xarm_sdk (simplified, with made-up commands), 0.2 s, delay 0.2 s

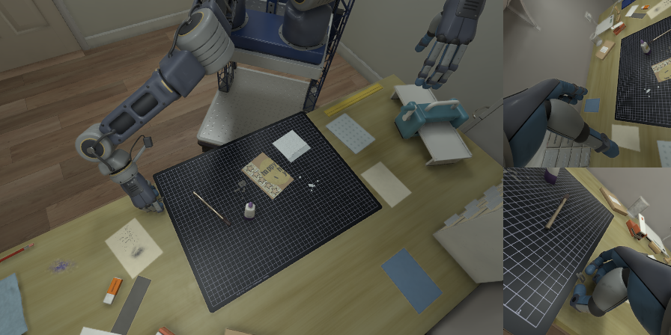R 819 -131 -2, -14 15 -98, 71 70 0, 12, tips 14 22 90, 15 57 92, 5 37 63, -9 34 56. L 532 373 355, 0 0 -100, -100 0 0, 81, tips 13 10 103, 18 -89 104, 3 -89 105, -11 -90 102. Camera 1008 152 666, -47 -9 -88, -26 97 5
right.set_servo_cartesian([818.8, -131.3, -2.4, 180.0, -11.8, 134.4])
right.set_gripper_position(123)
right.move_thumb(14.3, 22.4, 90.4)
right.move_index(14.7, 56.6, 91.6)
right.move_middle(5.1, 36.6, 62.8)
right.move_ring(-8.8, 34.1, 55.8)
left.set_servo_cartesian([531.6, 372.8, 355.1, 179.9, 0.0, -90.0])
left.set_gripper_position(850)
left.move_thumb(12.6, 10.3, 103.3)
left.move_index(17.8, -89.0, 104.3)
left.move_middle(3.4, -89.5, 105.3)
left.move_ring(-10.6, -90.1, 102.1)

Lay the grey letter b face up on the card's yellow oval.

right.set_servo_cartesian([818.4, -130.6, -4.0, 180.0, -11.8, 134.4])
right.set_gripper_position(46)
right.move_thumb(14.3, 27.4, 90.4)
right.move_index(14.7, 51.5, 91.6)
right.move_middle(4.9, 36.8, 62.0)
right.move_ring(-8.8, 34.1, 55.0)
left.set_servo_cartesian([531.8, 372.7, 355.5, 179.9, 0.0, -90.0])
